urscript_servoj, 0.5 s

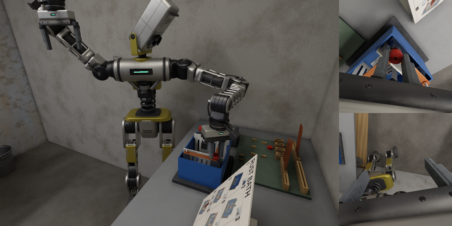R joints -9 138 49 91 -37 112 -141, 313 -255 564, 0 0 -100, 0 -100 0, 110. L joints 67 58 -67 92 -101 94 -137, 467 328 172, -1 -1 -100, 20 -98 0, 25. Torso joints 471. Base. Camera 1059 177 601, -92 -4 -39, -3 100 -2
servoj([-0.1646, 2.4147, 0.8532, 1.5957, -0.6394, 1.9467, -2.4675]) # right
rq_move(0) # right
servoj([1.1759, 1.0091, -1.1714, 1.6130, -1.7660, 1.6422, -2.3880]) # left
rq_move(198) # left
set_torso([0.471])
set_base([0.000, 0.000, 0.0000])

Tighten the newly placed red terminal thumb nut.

servoj([1.1860, 1.0112, -1.1880, 1.6134, -1.7620, 1.6359, -2.7993]) # left
rq_move(170) # left
set_base([0.000, 0.000, -0.0001])
